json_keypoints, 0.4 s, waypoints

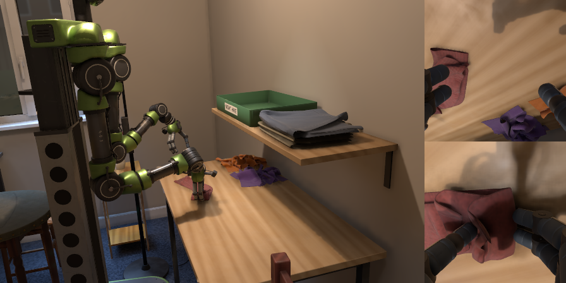R 417 23 25, 6 19 -98, -28 -94 -20, 36, tips 0 -27 145, 12 26 146, -12 26 147. L 356 396 140, 24 -26 -94, 69 73 -2, 90, tips 0 54 145, 12 -54 146, -12 -53 147. Base. Camera 322 -1433 670, 11 96 -27, 99 -13 -6
{"right": {"points": [409.8, 0.4, 142.7, 424.4, 49.5, 30.7, 408.9, -3.1, 19.6], "thumb": [0.0, -27.2, 145.3], "index": [11.5, 26.0, 146.4], "middle": [-11.5, 25.9, 146.5]}, "left": {"points": [327.0, 426.8, 252.9, 393.5, 436.3, 139.2, 317.8, 356.0, 141.7], "thumb": [0.0, 54.0, 145.1], "index": [11.5, -54.0, 146.0], "middle": [-11.5, -52.9, 146.5]}, "base": [0.0, 0.0, 0.000]}

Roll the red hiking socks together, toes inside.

{"right": {"points": [409.5, 1.4, 137.2, 423.1, 46.5, 24.3, 409.9, 1.7, 14.9], "thumb": [0.0, -22.2, 145.3], "index": [11.5, 21.6, 146.2], "middle": [-11.5, 21.5, 146.2]}, "left": {"points": [326.8, 426.6, 253.0, 393.2, 436.0, 139.3, 317.7, 356.0, 141.9], "thumb": [0.0, 54.2, 145.1], "index": [11.5, -54.4, 145.9], "middle": [-11.5, -53.6, 145.9]}, "base": [0.0, 0.2, 0.000]}
